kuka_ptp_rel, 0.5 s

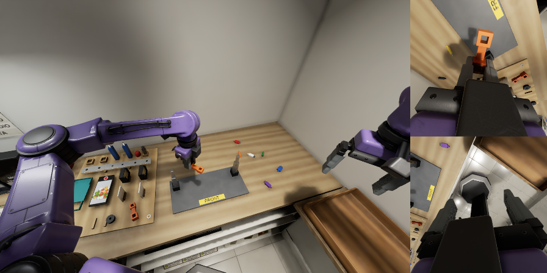R joints 157 63 47 115 80 120 -158, 407 -288 357, 0 0 -100, -34 -94 0, 94. L joints 101 48 81 110 -50 -106 -12, 468 163 189, 0 1 -100, -96 29 1, 23. Torso joints 821. Base. Camera 131 19 682, 71 17 -69, 23 -97 0

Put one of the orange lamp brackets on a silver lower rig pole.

R: PTP_REL {A1 -0.08, A2 0.13, A3 -0.04, A4 0.15, A5 -0.06, A6 -0.14, A7 0.12}
L: PTP_REL {A1 -5.42, A2 -19.31, A3 5.40, A4 -20.08, A5 -0.45, A6 -3.55, A7 -18.48}
L: GRIP(13.0)
SET_torso({t1 1.2})
